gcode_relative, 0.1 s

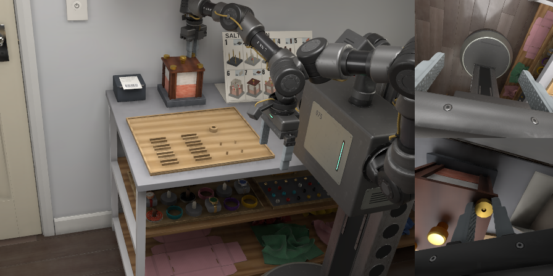R 271 -851 176, 0 1 -100, -90 -43 0, 24. L 370 112 308, 0 0 -100, 0 -100 0, 110. Base. Camera 927 1041 982, -32 -79 -52, -94 33 8

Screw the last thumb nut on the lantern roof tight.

T1 G91 G1 X0.0 Y0.0 Z0.0 A0.0 B0.0 C-8.6 S39.3
